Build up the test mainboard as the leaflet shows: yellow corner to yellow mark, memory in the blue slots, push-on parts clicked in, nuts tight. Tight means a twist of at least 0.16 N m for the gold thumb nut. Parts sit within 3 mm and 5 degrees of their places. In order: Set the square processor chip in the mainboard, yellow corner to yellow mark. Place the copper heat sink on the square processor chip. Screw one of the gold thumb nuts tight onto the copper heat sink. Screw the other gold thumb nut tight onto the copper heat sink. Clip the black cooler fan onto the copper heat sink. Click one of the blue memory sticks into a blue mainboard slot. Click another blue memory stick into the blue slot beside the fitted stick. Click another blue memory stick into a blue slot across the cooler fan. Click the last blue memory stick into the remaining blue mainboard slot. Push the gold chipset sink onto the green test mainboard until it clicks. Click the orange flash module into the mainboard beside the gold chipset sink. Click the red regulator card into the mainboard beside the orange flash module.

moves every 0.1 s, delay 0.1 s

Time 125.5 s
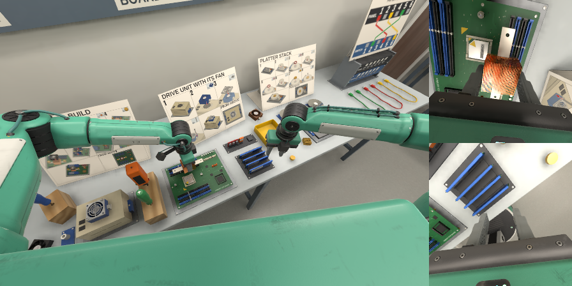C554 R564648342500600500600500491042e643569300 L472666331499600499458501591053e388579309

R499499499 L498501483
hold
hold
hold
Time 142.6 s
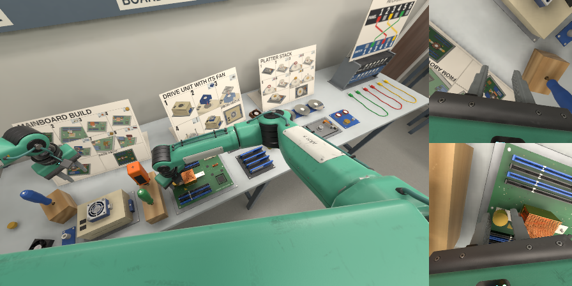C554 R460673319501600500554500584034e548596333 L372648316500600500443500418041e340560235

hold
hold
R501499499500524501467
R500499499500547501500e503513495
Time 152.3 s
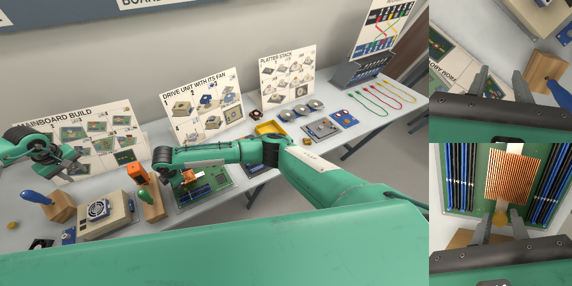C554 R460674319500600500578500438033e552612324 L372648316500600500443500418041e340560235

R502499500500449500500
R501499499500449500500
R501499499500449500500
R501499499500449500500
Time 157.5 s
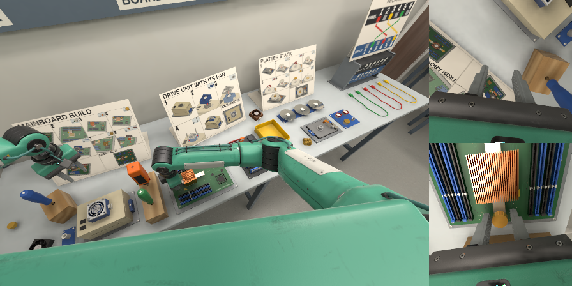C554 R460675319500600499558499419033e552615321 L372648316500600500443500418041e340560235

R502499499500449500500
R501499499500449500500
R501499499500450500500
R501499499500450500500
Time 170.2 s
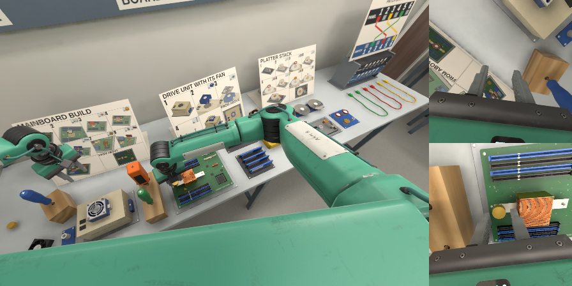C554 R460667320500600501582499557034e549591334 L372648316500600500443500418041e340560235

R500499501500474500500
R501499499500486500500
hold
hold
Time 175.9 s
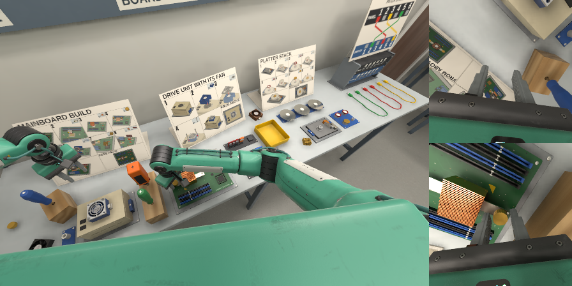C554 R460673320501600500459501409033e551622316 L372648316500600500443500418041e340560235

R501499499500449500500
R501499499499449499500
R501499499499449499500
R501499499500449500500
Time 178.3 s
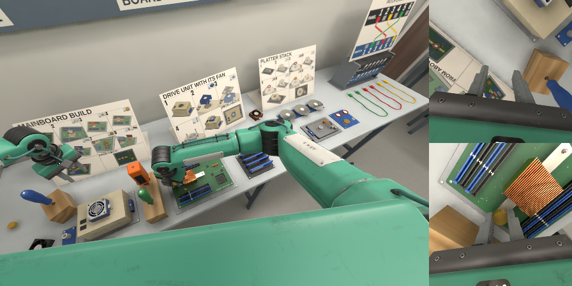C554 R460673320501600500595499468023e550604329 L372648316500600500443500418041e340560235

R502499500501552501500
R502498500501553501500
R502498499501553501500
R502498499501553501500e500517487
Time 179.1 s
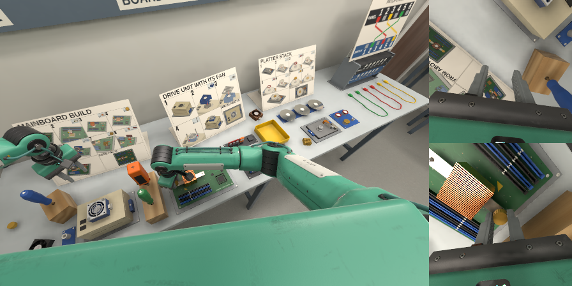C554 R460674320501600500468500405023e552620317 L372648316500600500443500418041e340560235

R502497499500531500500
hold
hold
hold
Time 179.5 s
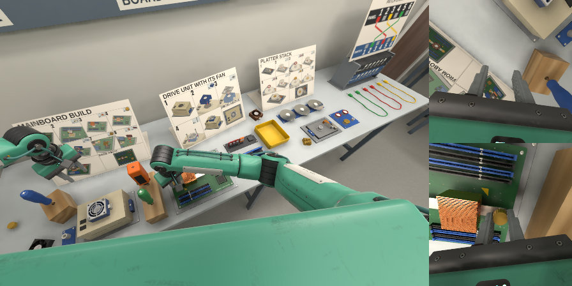C554 R460674320501600500428501431023e551626312 L372648316500600500443500418041e340560235

R501499499500500500500
hold
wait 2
R501499499500500500500
hold
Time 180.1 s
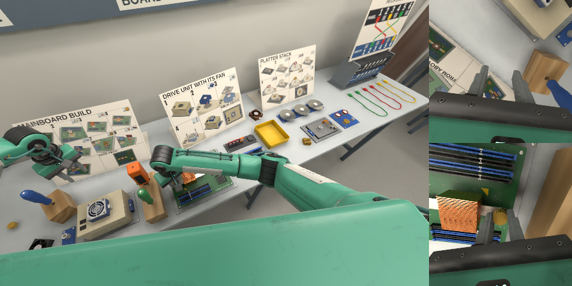C554 R460674320501600500428501431023e551626312 L372648316500600500443500418041e340560235

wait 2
R501498499500476500510
R502498498500453500500
R502498499500445500500
R501499499500445500500
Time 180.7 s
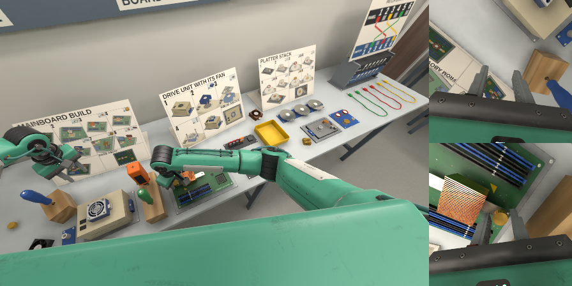C554 R460674320501600500464500407033e552622315 L372648316500600500443500418041e340560235

R501499499500445499500
R502499499500445499500
R501499499500445500500
R501499499500445500500
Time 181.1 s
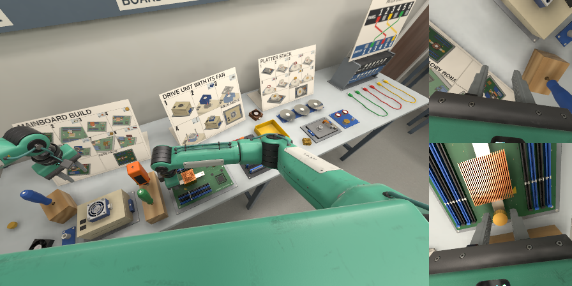C554 R460673320501600500544500410033e551613323 L372648316500600500443500418041e340560235

R502499499500445499500
R501499499499445499500e494477513
R501499499499445500500
R501499499500445500500
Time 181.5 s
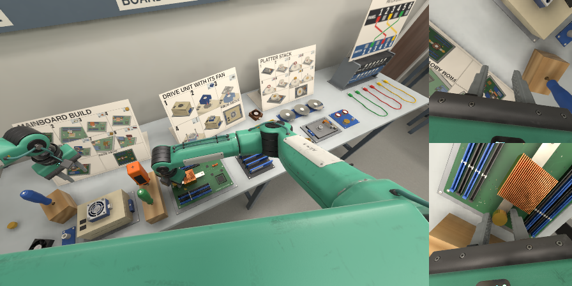C554 R460673320501600500598499482033e550602330 L372648316500600500443500418041e340560235

R502499499500445500500
R501499499500445499500
R501499499499445499500
R501499499499449499500
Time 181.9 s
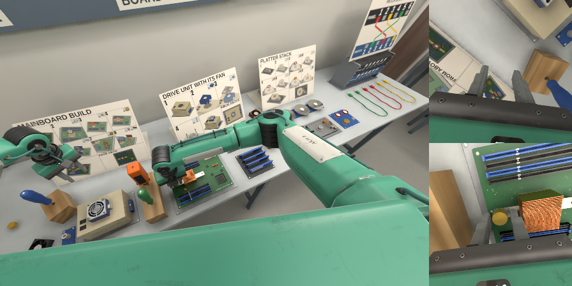C554 R460673319501600501586499552033e548596332 L372648316500600500443500418041e340560235

R501499499500468500500
R502499499500488501500
hold
hold
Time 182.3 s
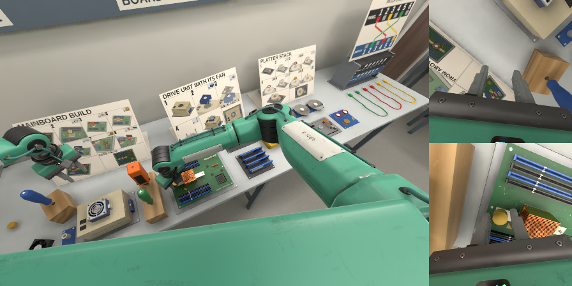C554 R460673320501600500559500581033e547592334 L372648316500600500443500418041e340560235

R500499499500524500467
R500499499500546500500
R501499499501554500500e503515494
R501499500501555501500
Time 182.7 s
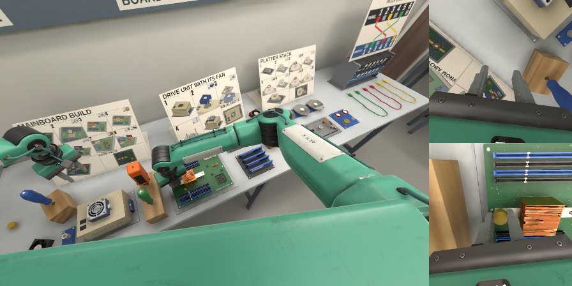C554 R460673319501600500588499548023e548595333 L372648316500600500443500418041e340560235

R501499500501556501500
R502499500500556500500
R502499500500555500500
R502498500501555501500e502516490
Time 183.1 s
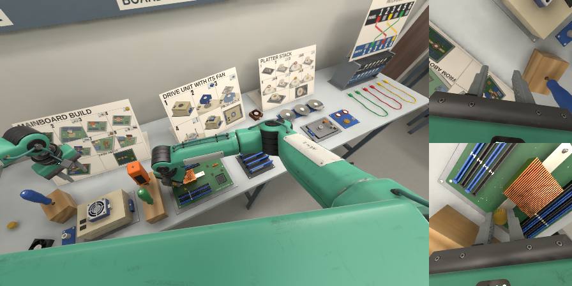C554 R460673319501600500595499468023e550603329 L372648316500600500443500418041e340560235

R502498500501556501500
R502498500500554500500
R501499499500495500500
hold
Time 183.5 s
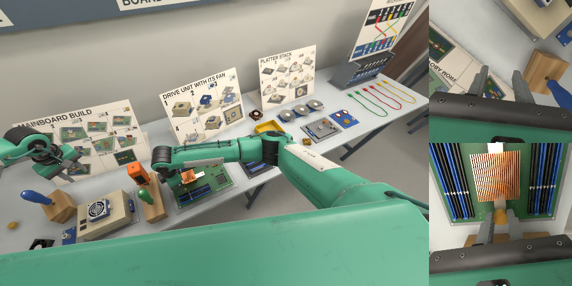C554 R460674320501600500551500414023e551611324 L372648316500600500443500418041e340560235

hold
hold
L501498499
R502499499501500500500
R501499499500513500500
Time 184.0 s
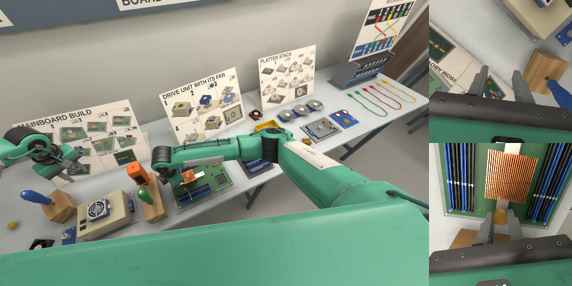C554 R460674320501600500569500428023e551609326 L372648316500600500443500418041e340560235

R501499499500529501500
R501499499500538501500
R501498499500540501500
R501498499500528500500
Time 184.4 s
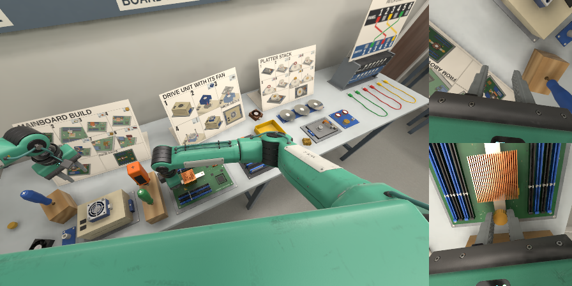C554 R460674320500600500541500409023e552613323 L372648316500600500443500418041e340560235

R501498499500512500500
hold
hold
hold
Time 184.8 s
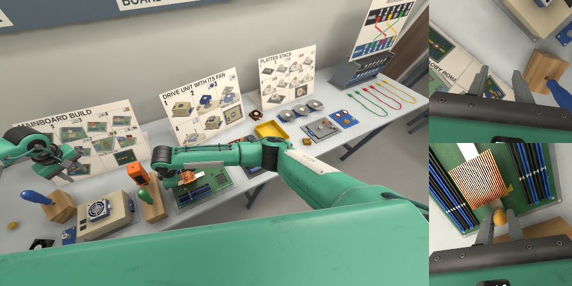C554 R460674320501600500519500402023e552615321 L372648316500600500443500418041e340560235

hold
R501498498
R500497498
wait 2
R501498498
R501498498500501501511
hold
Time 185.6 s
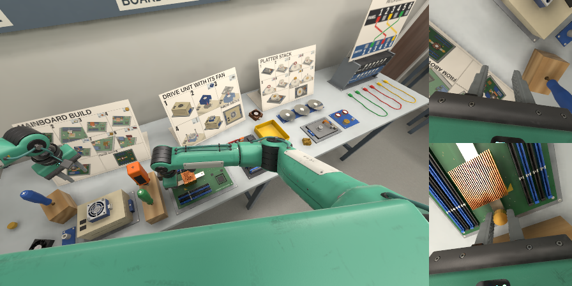C554 R460674319501600500518500402023e552616321 L372648316500600500443500418041e340560235

hold
hold
R501500500
hold
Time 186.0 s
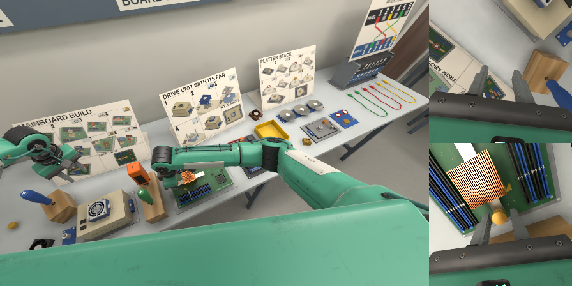C554 R460674319500600500517500401034e552616321 L372648316500600500443500418041e340560235

hold
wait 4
R501500500
hold
hold
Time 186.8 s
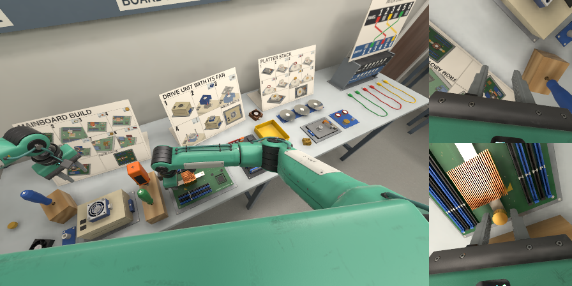C554 R460674320500600500517500401034e552616321 L372648316500600500443500418041e340560235

hold
R502488499e499493505 L491497501500501500500
R506477500501500500484 L479494502500502500500
R521473504 L465493503500504500500
R539474508 L453494503500505500500
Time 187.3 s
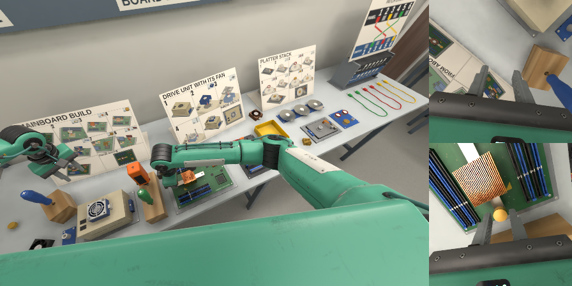C554 R461668320500600501517501402018e556613324 L365647317500600500441500419041e340560233

R553477511 L447496501500505500500
R560481513 L445498499500506500500
R563485513 L444502494500506500500
R563487513 L445506488501506500500
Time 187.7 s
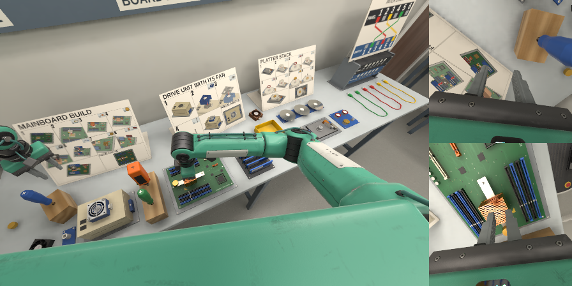C554 R484659325500600501517501401018e579608326 L341646318501600499435500424041e340559230

R563488514499500499500 L448510480501506501500
R563489513 L452514472500506501500
R564490513 L459518465500506501500
R564491514500500500500e558477481 L466522460500506501500
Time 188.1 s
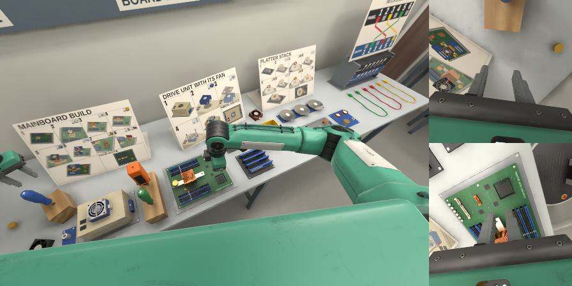C554 R511654331500600500517500401018e606601320 L319652309501600500428500430041e339559225

R564492514e555475478 L473525457500506500500
R564492514 L476528456500506500500
R562492514 L479529458501505501500
R558493513 L483529461500505501500
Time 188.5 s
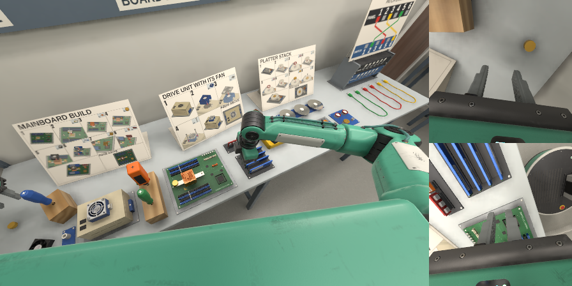C554 R535650337500600501517501401018e624593313 L308662293501600499423500436041e339559220

R546494509 L489523471500504500500
R532496507 L493515481500503500500
R516498504 L497507490
hold
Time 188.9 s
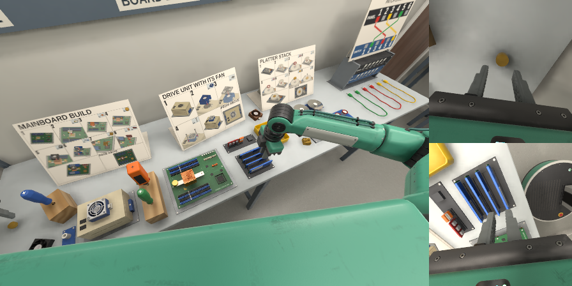C554 R554648342500600501517501401018e638585302 L302673280500600500419500441041e339559219

L501499499
hold
hold
hold
L502498500
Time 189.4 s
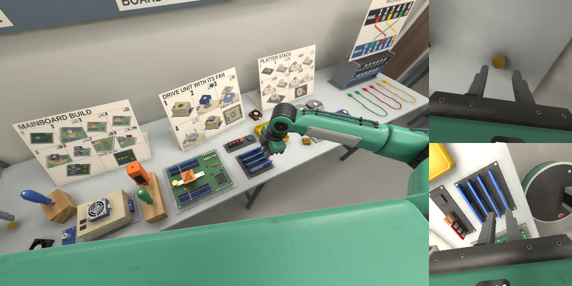C554 R556648342500600501517501401018e638584302 L302674279500600500419500441041e339559218

hold
L501498500
hold
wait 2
L506506497
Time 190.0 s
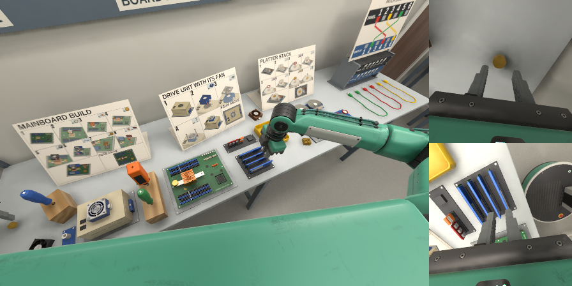C554 R555648342500600501517501401018e638584302 L302674280500600500419500441041e339559218

L509513495
L507517496
L504516497
L502510498
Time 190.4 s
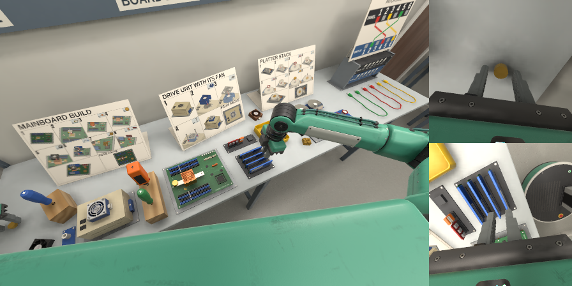C554 R555648342500600501517501401018e638584302 L304680278500600500419500441041e339561221

hold
hold
L501498499500500500460
L501498500500500500460
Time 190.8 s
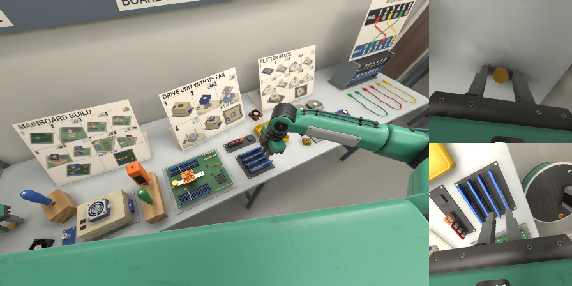C554 R555648342500600501517501401018e638584302 L304681278500600500419500441041e339561221

L501499500500500500467
hold
hold
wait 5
L499493502
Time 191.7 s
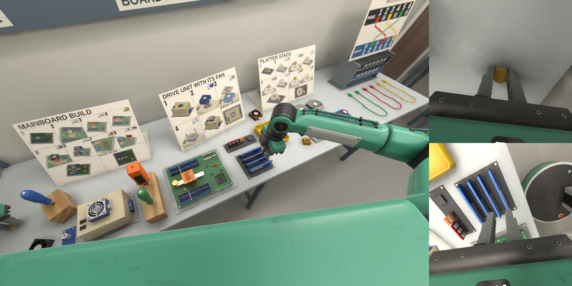C554 R555648342500600501517501401018e638584302 L304681278501600500419500441022e339561221

L497485508500499500500
L496477522500497500500
L499472535500496500500
L511472545500495500500e499500518
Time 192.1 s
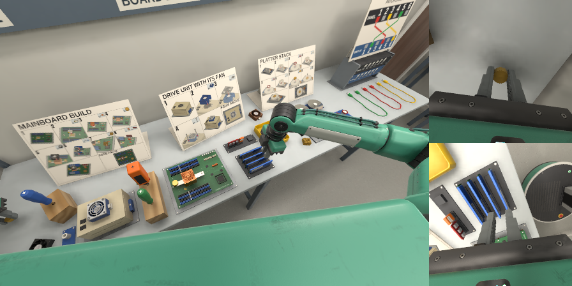C554 R555647342500600501517501401018e638584302 L303675285501600500421500439022e339561222

L525473548500495501500
L537476547500495501500
L544480541500494500500
L548482537501494500500
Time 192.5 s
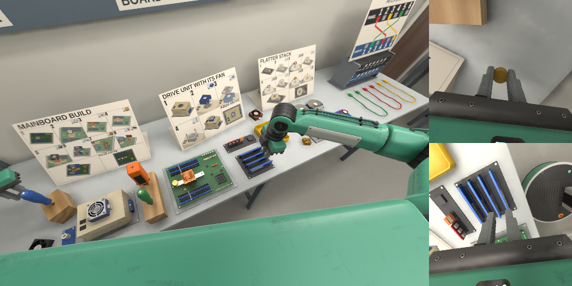C554 R555648342500600501517501401018e638584301 L314664305500600499426499433022e339561228

L552484535500494500500
L554486532500495500500
L556487531500495500500
L557487528500494499500e503500525
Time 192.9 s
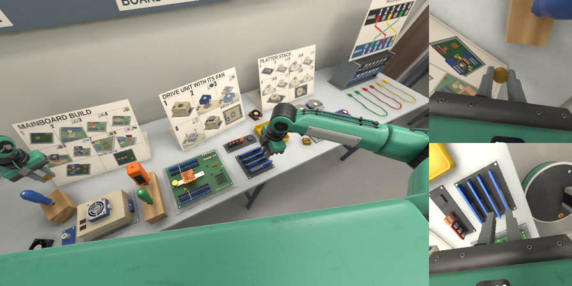C554 R555647342500600501517501401018e638584301 L336658320500600500431499427022e340562235

L558488526500494499500e505500529
L559489524500494500500e506502530
L560491522500495500500e507502531
L561491521500495500500e509504534
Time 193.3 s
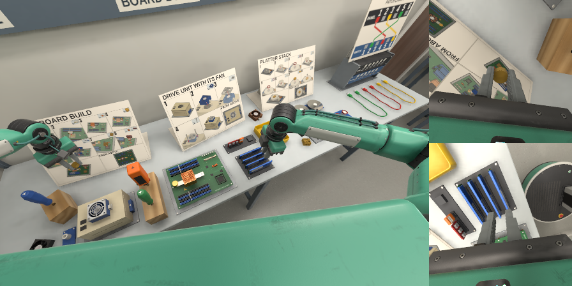C554 R555648342500600501517501401018e638584301 L361654331500600499438499421022e341562246

L562490520500494500500e511503536
L562492517500494500500
L562492515500494499500
L563493514500495499500
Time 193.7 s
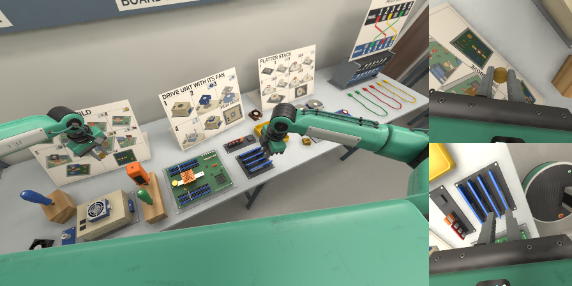C554 R555648342500600501517501401018e638584301 L387650340500600499445499416022e345563261

L563495512500495500500e520504540
L564496510501494500500e524504542
R501499499 L564497508501494500500e526507540
L564499505500495500500e528507539
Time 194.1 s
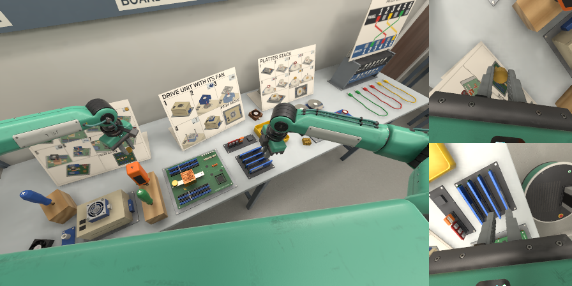C554 R555648342500600501517501401018e638584301 L415648345500600499453500412022e353565277

L564501503500495499500
L564503501500494499500
L564506497500494500500
L563509494500494500500
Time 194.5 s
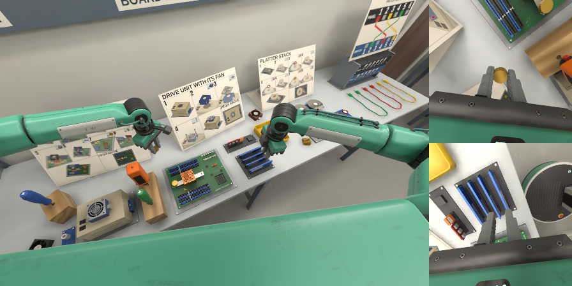C554 R555648342500600501517501401018e638584301 L442649346501600499460499408022e366569293

L562512490500495499500e540514530
L560517486500495499500
L556521482501494500500
L551526478500494500500
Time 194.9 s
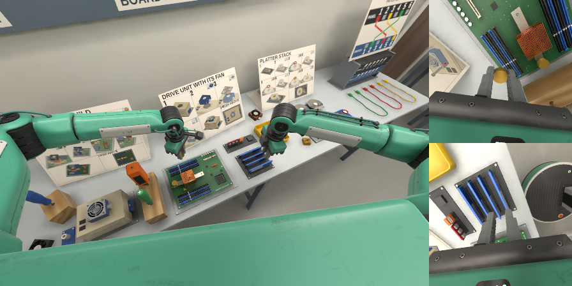C554 R555648342500600501517501401018e638584301 L469656342501600498468499405022e383576306

L545528476500495500500
L532524480500496499500
L520517485501498499500
L508509491
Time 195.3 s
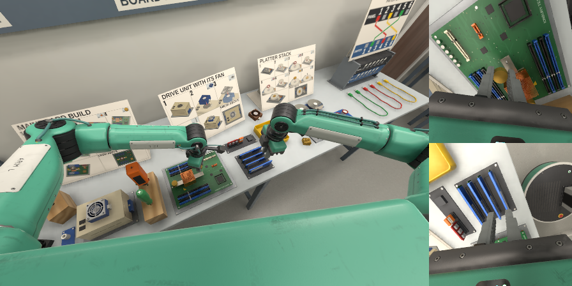C554 R555648342500600501517501401018e638584301 L487667333501600499474499403022e399587312

hold
L499499499
hold
hold
hold
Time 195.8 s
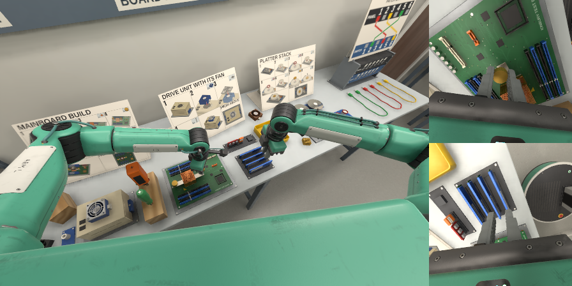C554 R555648342500600501517501401018e638584301 L487668332501600499474499403022e400588312

L498499499
L497499500
hold
L498499499500499500500
hold
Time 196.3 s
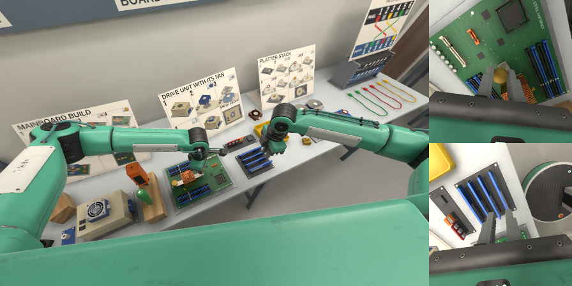C554 R555648342500600501517501401018e638584301 L487668332501600499474499403022e399588311

hold
L499501497500493500500
L498503494501486500500e499503498
L497505494501488500500
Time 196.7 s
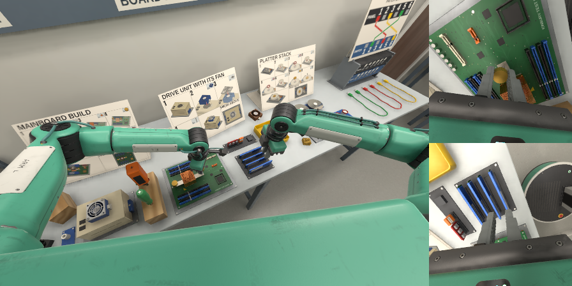C554 R555648342500600501517501401018e638584301 L487669332501600499479499402022e399589311

L498506496501493500500
L499508498500497500500
L500509499
L499506499
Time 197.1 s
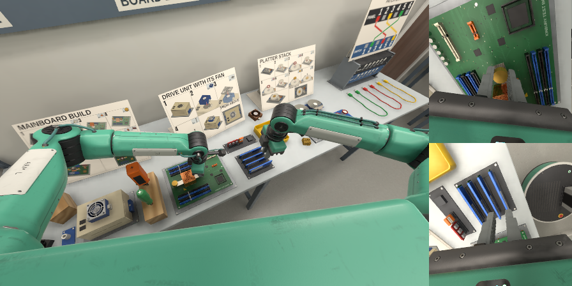C554 R555648342500600501517501401018e638584301 L486672331501600500492500400022e399591310

hold
hold
L499502498500523500500
L499502499500546500500
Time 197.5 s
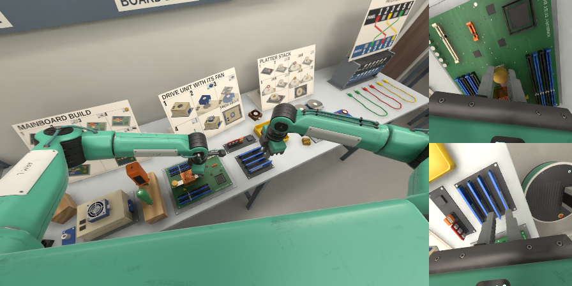C554 R555648342500600501517501401018e638584301 L486673331501600500488500401022e399591310

L500502499501555500500e505484509
L500501499501556500500
L500501499500556500500
L500501499500556499500e506485507
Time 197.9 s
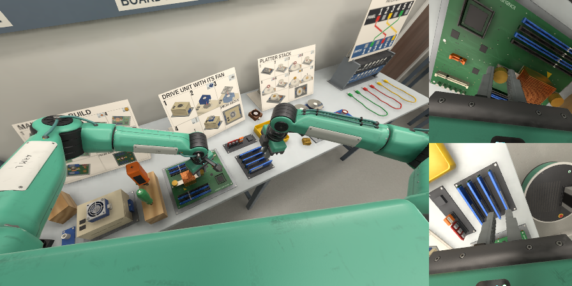C554 R555648342500600501517501401018e638584301 L486673331501600500420500440022e401585314

L500501500501556499500
L501501500501556500500
L501501500501556499500e509486507
L501501500501556499500
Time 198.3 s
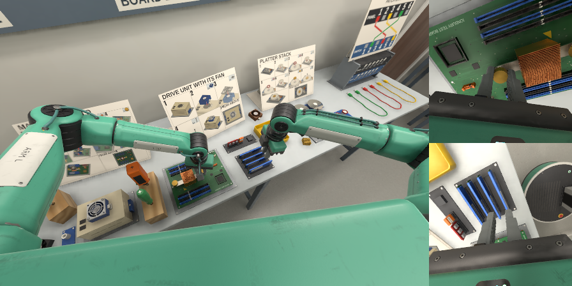C554 R555648342500600501517501401018e638584301 L486673331500600499402501518022e403579316

L502501500501556499500
L502501500500556499500
L502501500501556499500e508488505
L503501500501556499500
